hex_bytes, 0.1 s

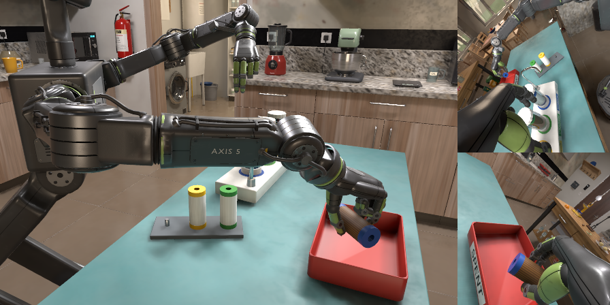R 225 333 531, 17 98 6, 93 -18 33, 30, tips 16 22 124, 24 67 125, 5 66 124, -10 43 56, -22 41 51. L 34 175 1049, 0 100 -1, 4 1 100, 74, tips 16 -3 124, 24 -91 126, 6 -91 125, -10 -40 66, -22 -39 60. Base. Camera 432, 0 35 94, 100 -1 0

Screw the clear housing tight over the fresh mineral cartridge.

811803832800800800D888008008008008008008008008008008008008008008008008008008008008003B3800800800800800800800800800800800800800800800800800800
